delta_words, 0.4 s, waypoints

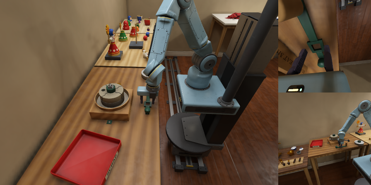R 61 532 565, -1 100 -1, 100 1 -9, 49. Base. Camera 557, -1 64 77, 100 2 0

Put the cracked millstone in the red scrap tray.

R left 26 up 89 near 2 tipaway 0 open 7
